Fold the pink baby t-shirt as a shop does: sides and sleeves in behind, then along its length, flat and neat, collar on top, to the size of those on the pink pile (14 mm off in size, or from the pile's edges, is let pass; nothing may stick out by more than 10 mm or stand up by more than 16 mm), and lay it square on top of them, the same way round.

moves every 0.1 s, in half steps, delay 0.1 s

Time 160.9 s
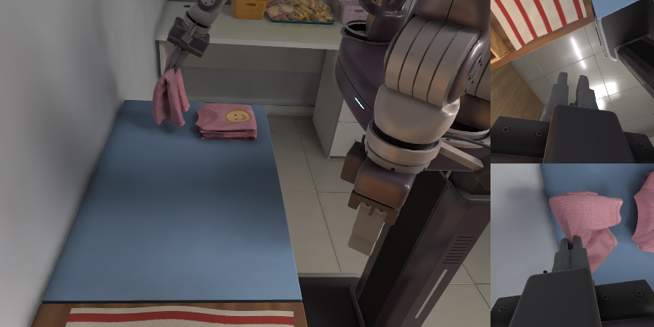C537 R459608494452587512588547509005e512494481 L543587329500600500552500585015e566470356

R512506501501500508500
R510506501497500508500
R510506499492498505500
R510504499488496503500
R508504501486496501500
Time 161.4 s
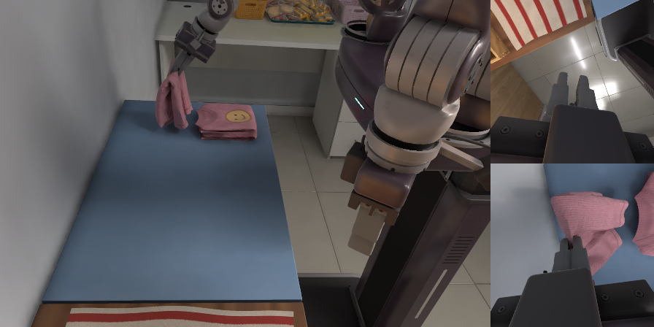C537 R461610494447584509585553508005e511495484 L543587329500600500552500585015e566470356

R508502501486496501500
R506502500488496501500
R506500500488496501500
R504500500492498501500
hold
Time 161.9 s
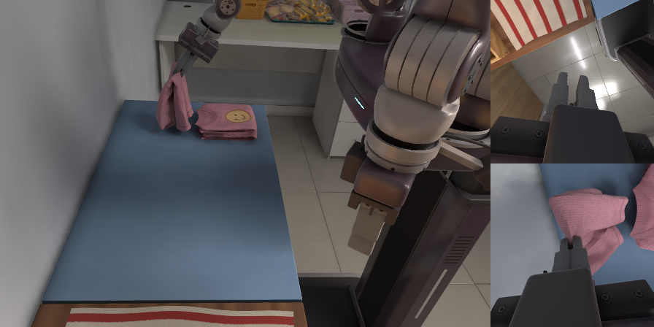C537 R462611494446584498584554505005e512496489 L543587329500600500552500585015e566470356

hold
hold
hold
hold
hold
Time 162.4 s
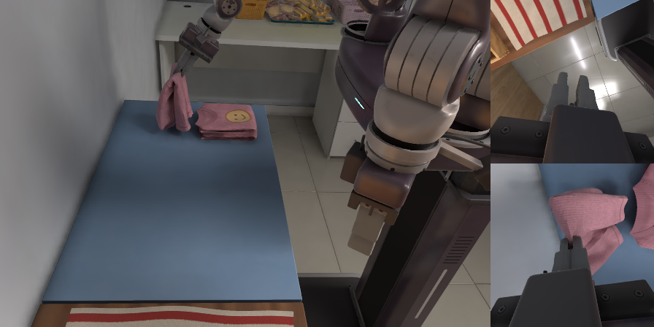C537 R462611494446584498584554505005e512496489 L543587329500600500552500585015e566470356

hold
hold
hold
hold
hold
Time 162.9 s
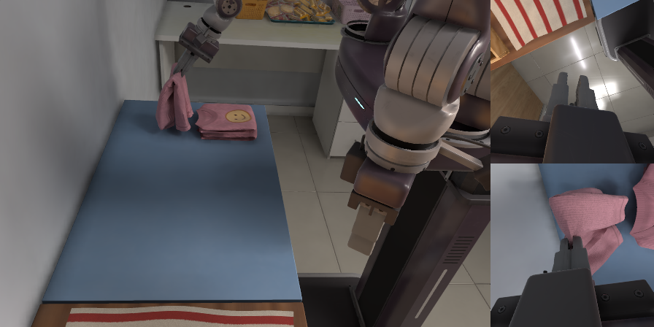C537 R462611494446584498584554505005e512496489 L543587329500600500552500585015e566470356

R490494499500500504500
R476492498500500506500
R470492498500500506500
R470492498499500508500
R472494498499500508500
R472494498499500508500
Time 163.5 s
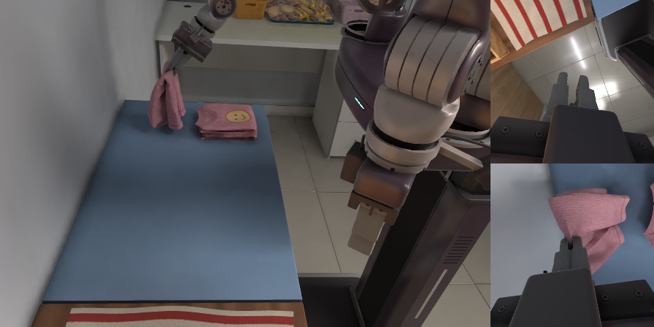C537 R456610494442582497581558505005e511498488 L543587329500600500552500585015e566470356

R472494498499500508500
R472494498499500508500
R474496498500500506500
R474498498500500506500
R472500498500500506500
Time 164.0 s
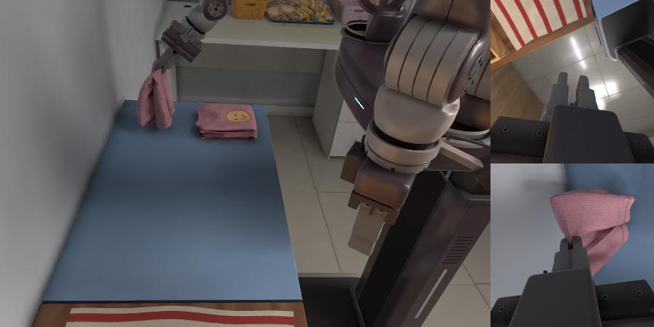C537 R448609493438578497578562505005e509500487 L543587329500600500552500585015e566469356

R470500498500500506500
R472500498500500506500
R472500500500500506500
R476502500500500506500
R482504499
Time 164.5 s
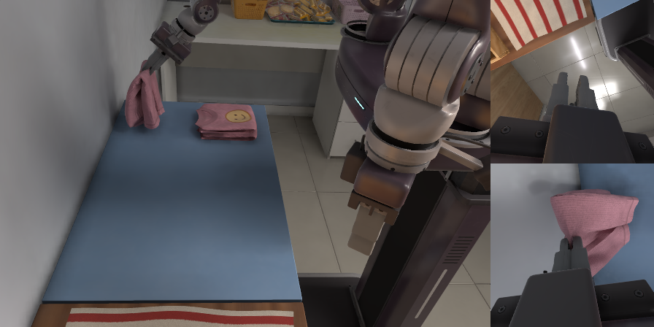C537 R440610493434575497575566504005e506505486 L543587329500600500552500585015e566469356

R488504499500500504500
R494506500500500504500
R502510500
R506512500
R508514501
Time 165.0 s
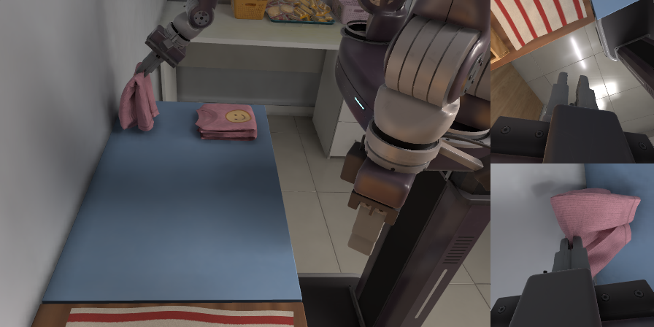C537 R438613493432574497574568504005e505508487 L543587329500600500552500585015e566469356

R508514501
R512512501
R516508501
R524504502
R528502502
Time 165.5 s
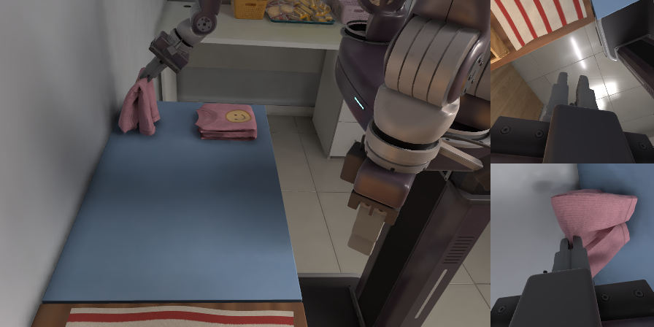C537 R440616493433574496574568504005e505509488 L543587329500600500552500585015e566469356

R532502502
R534504503
R534504501
R534502503
R534504503
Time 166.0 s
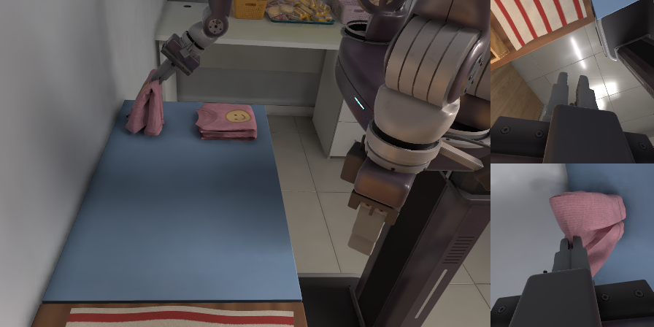C537 R448617493432574496574568504005e506508489 L543587329500600500552500585015e566470356

R532506502
R528508500
R528510500
R518506501
hold
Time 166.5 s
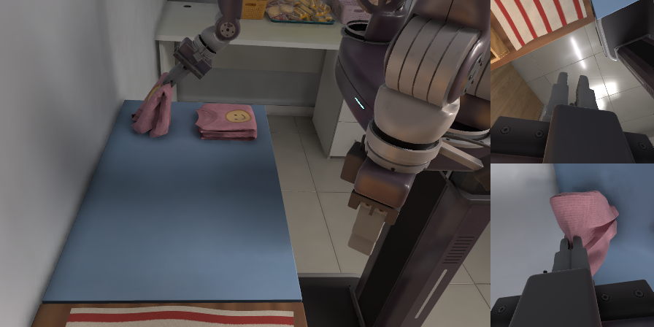C537 R456620494433574496574568504005e506509492 L543587329500600500552500585015e566470356

R502498500
hold
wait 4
R514498501
R526498502
R532498502
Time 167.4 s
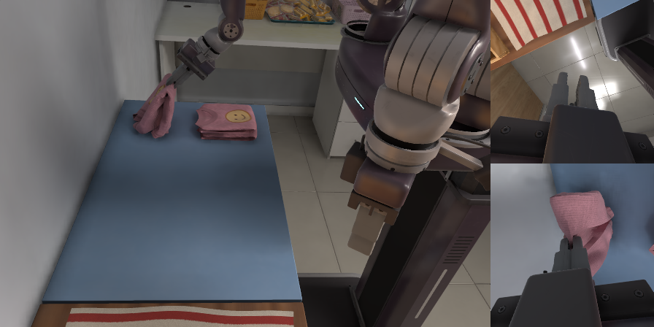C537 R458620494432574496574568504005e507509492 L543587329500600500552500585015e566470356

R530498500
R530500500
R530500502
R530500502
R530500502
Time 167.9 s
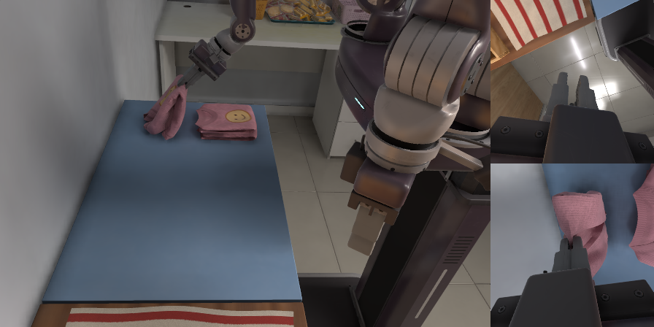C537 R466620494432574496574568504005e508509495 L543587329500600500552500585015e566470356

R530502502
R528502502
R528504500
R528506500
R530508502
